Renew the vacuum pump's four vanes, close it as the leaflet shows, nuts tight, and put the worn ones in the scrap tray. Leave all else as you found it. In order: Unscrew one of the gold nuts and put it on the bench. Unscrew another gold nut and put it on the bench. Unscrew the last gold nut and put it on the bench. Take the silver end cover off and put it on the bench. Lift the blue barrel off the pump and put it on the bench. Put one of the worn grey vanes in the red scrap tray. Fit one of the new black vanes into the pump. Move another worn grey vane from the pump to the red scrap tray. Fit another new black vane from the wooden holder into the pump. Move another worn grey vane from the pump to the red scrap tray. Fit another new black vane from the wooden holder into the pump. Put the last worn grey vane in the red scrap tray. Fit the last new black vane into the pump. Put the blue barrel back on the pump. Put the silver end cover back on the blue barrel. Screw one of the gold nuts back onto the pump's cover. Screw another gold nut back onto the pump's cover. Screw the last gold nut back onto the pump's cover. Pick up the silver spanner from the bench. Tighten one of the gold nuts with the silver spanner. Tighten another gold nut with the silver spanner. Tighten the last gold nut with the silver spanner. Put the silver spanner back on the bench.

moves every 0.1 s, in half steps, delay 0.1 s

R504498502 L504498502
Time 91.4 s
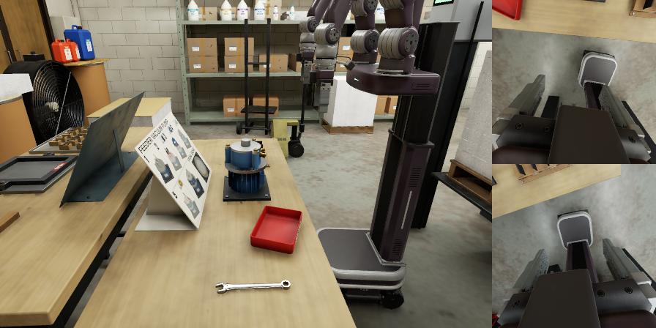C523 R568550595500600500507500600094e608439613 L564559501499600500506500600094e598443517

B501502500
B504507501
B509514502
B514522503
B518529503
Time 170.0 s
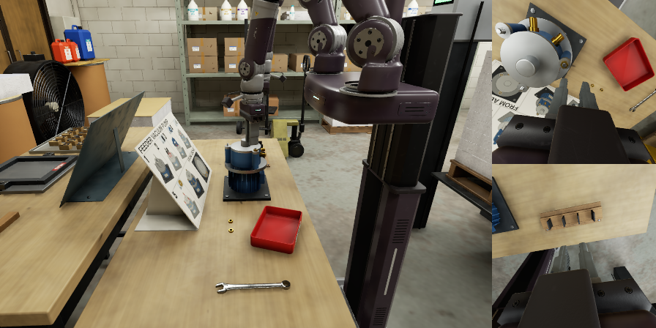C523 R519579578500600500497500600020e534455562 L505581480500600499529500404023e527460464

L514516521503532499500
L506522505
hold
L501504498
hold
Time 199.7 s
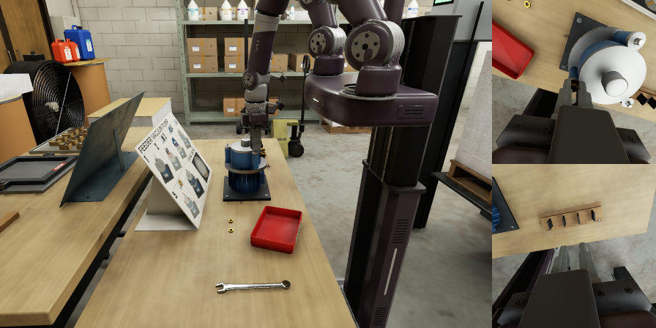C523 R519579578500600500497500600020e535455561 L507590486500600500470500595012e527467470

L504502500500396500500
L504502500500396500500
L504502500500396500500
L504502500500396500500
L503502499500396500500
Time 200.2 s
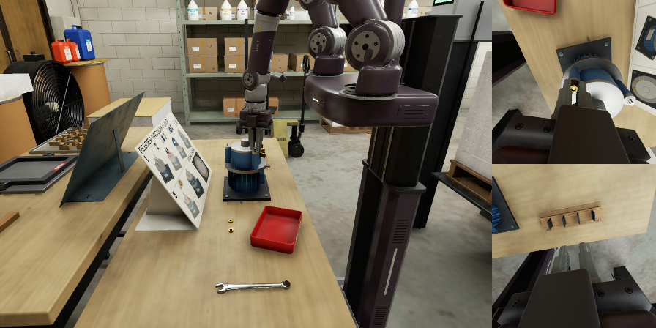C523 R519579578500600500497500600020e535455561 L508590486500600500401500516012e527467470

L503502499500404500500
L503502499500440500500
hold
hold
hold
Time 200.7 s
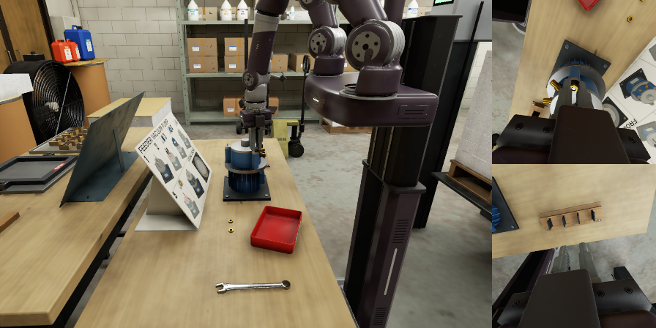C523 R519579578500600500497500600020e535455561 L508590486501600500405501470012e527467470

L503486499
L503470499
L503462499
L499464493500506500500
L479478462500530500500
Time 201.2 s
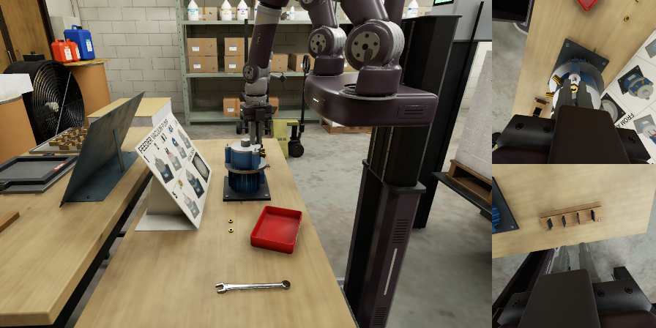C523 R519579578500600500497500600020e535455561 L508584486500600500404500471012e529463468

L455494434500558500500
L447506424500570500500
L449518427500572500500
L464542443499574502500
L474566458499574502500
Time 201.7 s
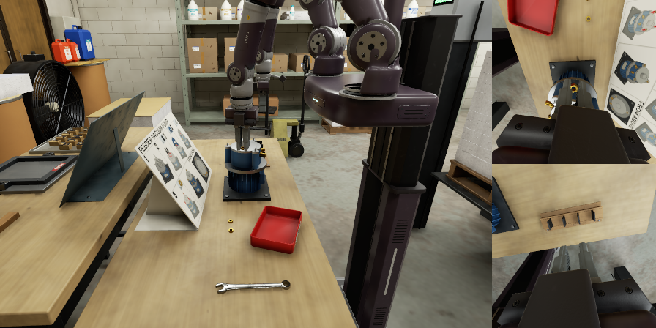C523 R519578578500600500497500600020e535455561 L496585470501600501404501527012e522463457

L481582468499574502500
L482590473501574503500
L484594474502572501500
L487594473502572501500
L487592473501574503500
